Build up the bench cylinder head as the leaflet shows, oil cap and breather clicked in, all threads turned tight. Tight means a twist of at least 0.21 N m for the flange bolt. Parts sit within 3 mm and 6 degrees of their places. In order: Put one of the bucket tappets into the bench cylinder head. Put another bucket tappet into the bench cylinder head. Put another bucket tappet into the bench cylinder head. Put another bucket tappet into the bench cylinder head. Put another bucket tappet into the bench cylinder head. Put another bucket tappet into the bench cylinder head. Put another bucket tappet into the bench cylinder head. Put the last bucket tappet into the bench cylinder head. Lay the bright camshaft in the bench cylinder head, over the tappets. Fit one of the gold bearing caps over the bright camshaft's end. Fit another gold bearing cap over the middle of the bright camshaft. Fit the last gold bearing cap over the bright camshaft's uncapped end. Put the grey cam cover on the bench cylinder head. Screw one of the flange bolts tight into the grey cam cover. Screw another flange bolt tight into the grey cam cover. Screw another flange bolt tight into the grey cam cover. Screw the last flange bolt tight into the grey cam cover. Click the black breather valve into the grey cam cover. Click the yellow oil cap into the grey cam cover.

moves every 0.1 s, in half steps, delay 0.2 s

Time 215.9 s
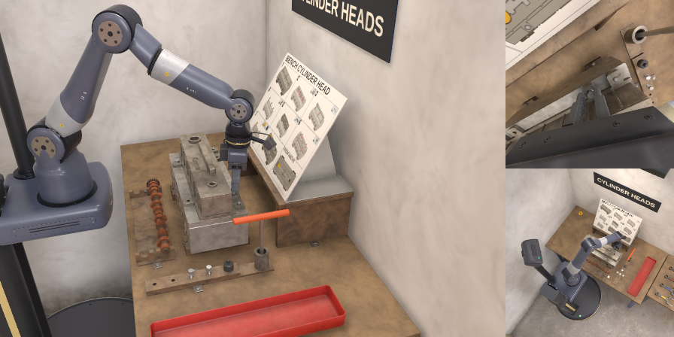C530 R487668517491600497525500403018e421563527

R500500500510388503500
R500498500510388503500
R498498499510390503500
R498498499510390503500
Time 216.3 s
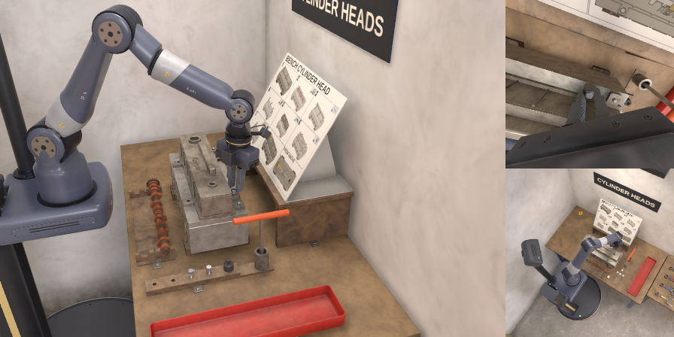C530 R487668517491600498589507455018e422563527

R497500501510390503500
R497500501510390503500
R496502498510388503500
R495506497510386503500
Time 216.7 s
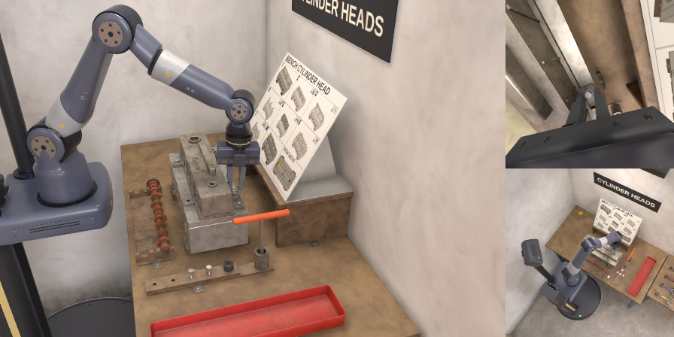C530 R487669517491600498593509535018e422563527

R494510499510388503500
R494510499510396503500
R496506498506434501500
R498500499503478499500
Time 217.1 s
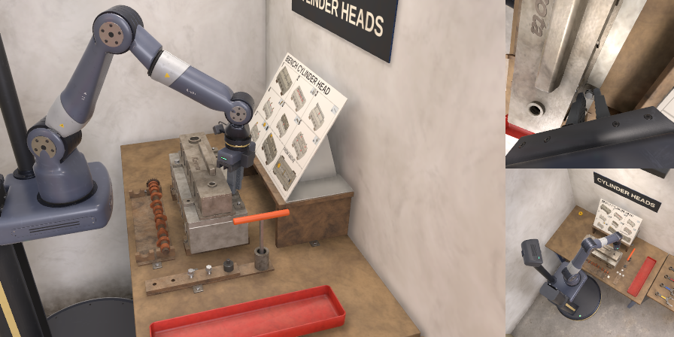C530 R486671517490600497536506593018e422564526

hold
R498498499
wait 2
R498498499500500500482
hold
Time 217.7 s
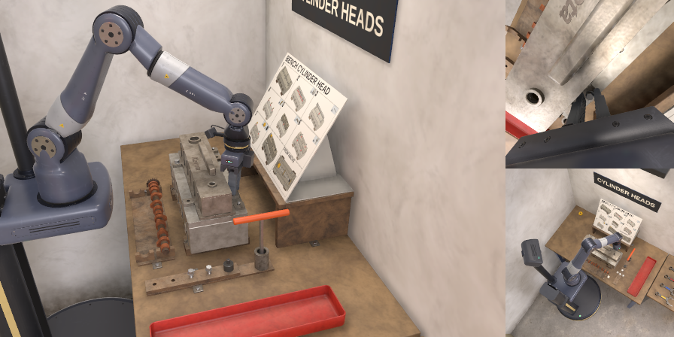C530 R486671517491600498527505596018e422564526

hold
hold
R498500499496526498500
R498500499492570498500
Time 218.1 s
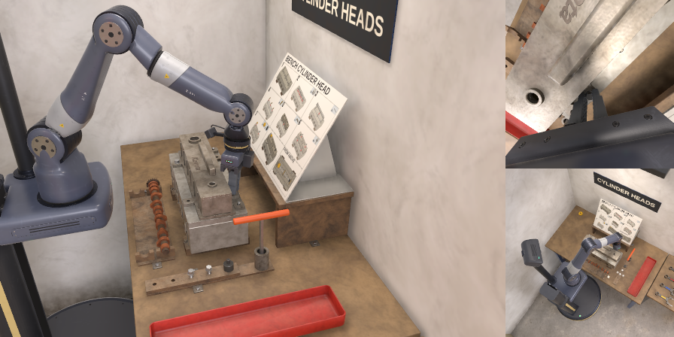C530 R486671517491600498527505596013e422564526

R498500499490600497500
R498500499490612497500
R498500499489610499500
R498500499489612499500
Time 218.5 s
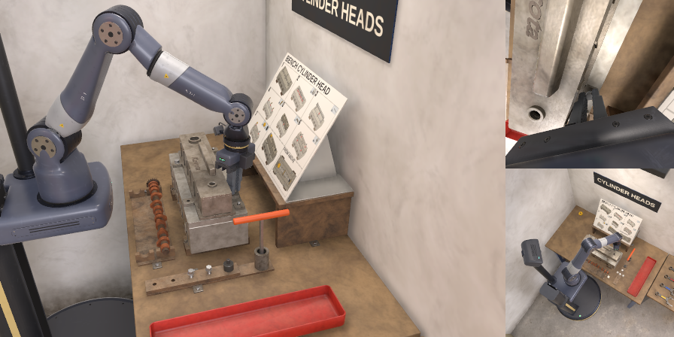C530 R486671517492600498573508568012e422563526

R498500499490610497500
R498500499490612497500
R498500499490612497500
R498500499489610499500
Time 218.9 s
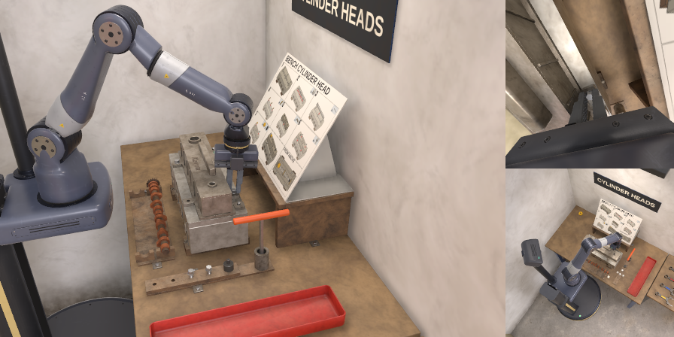C530 R486671517492600498599508489012e422563526

R498500499491610500500
R498500499492612498500
R498500499490612497500
R498500499490610497500
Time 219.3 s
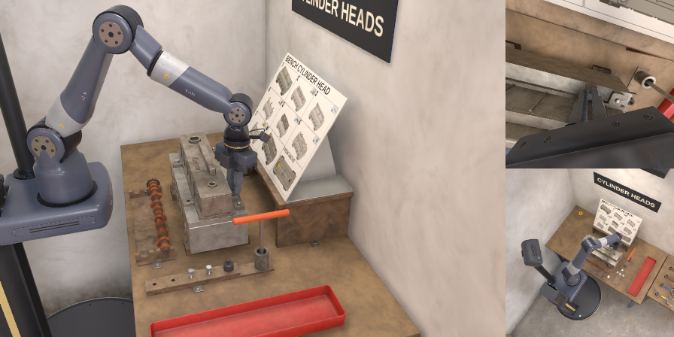C530 R486671517491600498558503419011e422564526

R498500499488612496500
R498500499487612498500
R498500499487612498500
R498500499487612498500
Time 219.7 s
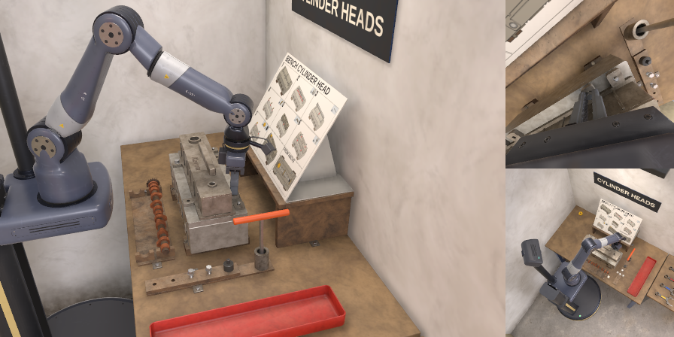C530 R486671517491600498479496402011e422564526

R498500499487612498500
R498500499487610498500
R498500499487612498500
R498500499487612498500
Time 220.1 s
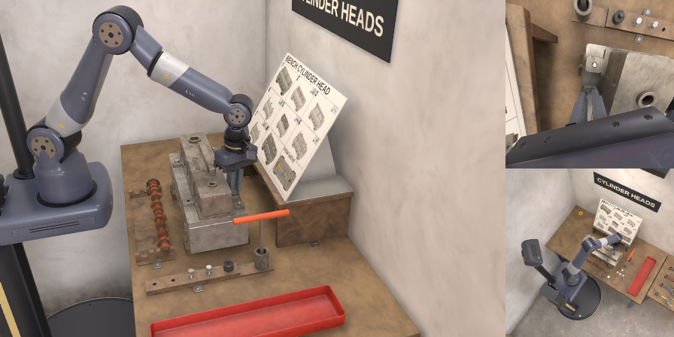C530 R486671517491600499413492451012e422564526

R498500499489612499500
R498500499489610499500
R498500499489612499500
R498500499489612499500
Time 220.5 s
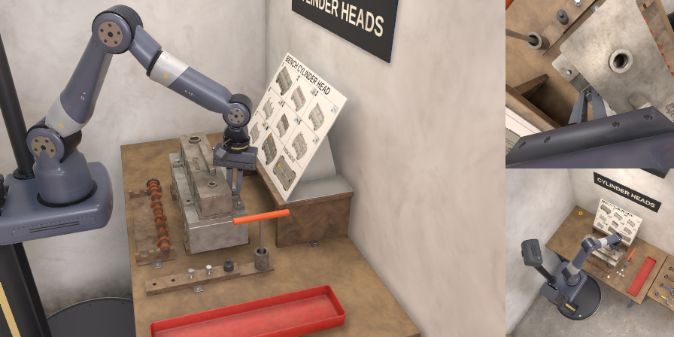C530 R486671517492600498409494542011e422564526

R498500499492610498500
R498500499490612497500
R498500499492588498500
R498500499496542500500
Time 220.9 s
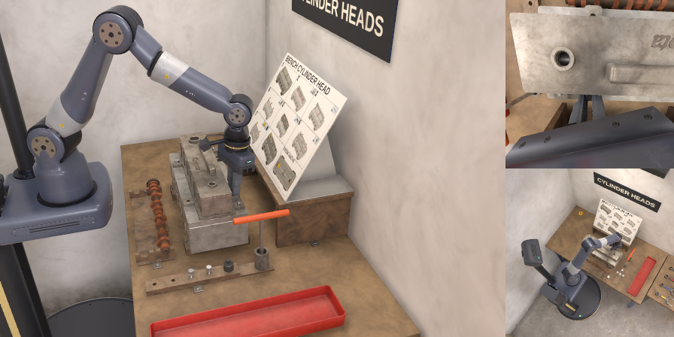C530 R486671517491600498461498592011e422564526

hold
hold
R498498499498500499510
R498498499498500499507
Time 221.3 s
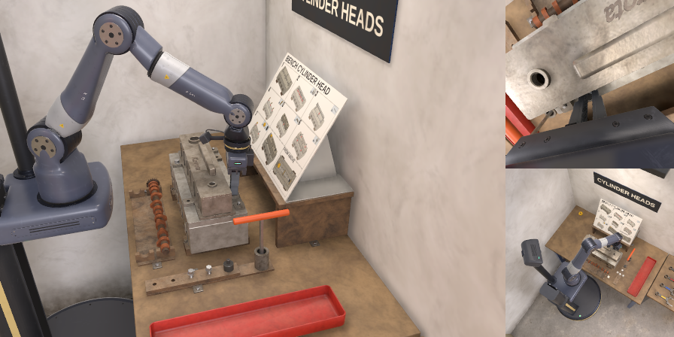C530 R486671517491600498490501599011e422564526

hold
hold
R500498500500492500500
R500494500504452502500
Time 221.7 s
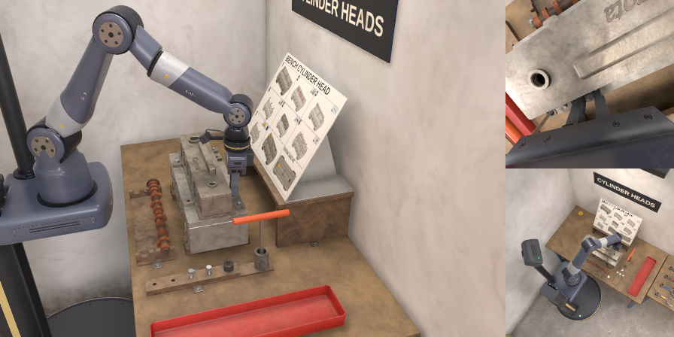C530 R486671517491600498490501599018e422564526

R502488501508412502500
R504488502510392503500
R504490502510390503500
R502494501510388503500
